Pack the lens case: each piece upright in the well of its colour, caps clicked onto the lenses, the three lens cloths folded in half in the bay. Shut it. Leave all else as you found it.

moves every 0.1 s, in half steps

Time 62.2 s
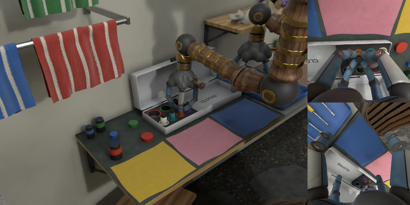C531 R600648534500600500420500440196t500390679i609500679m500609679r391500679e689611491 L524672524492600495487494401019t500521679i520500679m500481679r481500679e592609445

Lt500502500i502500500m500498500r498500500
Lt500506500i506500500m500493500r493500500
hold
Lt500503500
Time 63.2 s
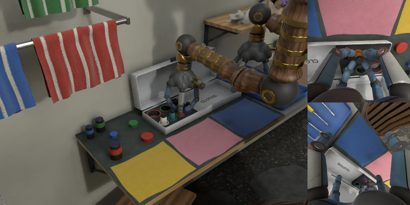C531 R600648534500600500420500440196t500390679i609500679m500609679r391500679e689611491 L524671524492600495486494401034t500526678i527500679m500473678r473500679e592609444

L500452497t500510500i510500500m500491500r490500500
L493454490500492500500t500513500i513500500m500487500r487500500
L486468483499480501500
L480480475500472503500
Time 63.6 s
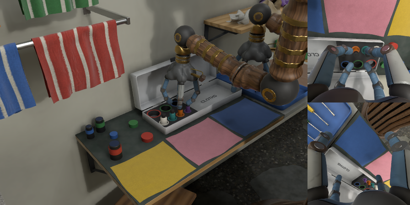C531 R600648534500600500420500440196t500390679i609500679m500609679r391500679e689611491 L522662522492600494496494400058t500539678i539500679m500461678r461500678e592609446

L474488469501466504500
L473492468501464504500e507498507
L473492468498464504500e511496517
L474492469498466504500e507496516
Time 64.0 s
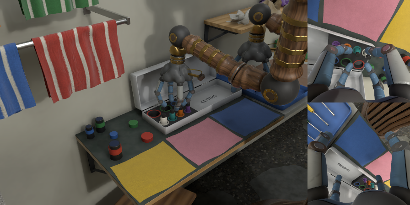C531 R600648534500600500420500440196t500390679i609500679m500609679r391500679e689611491 L515661515491599492524494403060t500540678i540500679m500460678r460500679e593609447

L474492469498464504500
L474492469501464504500
L471492469500464506500
L469494469500466506500
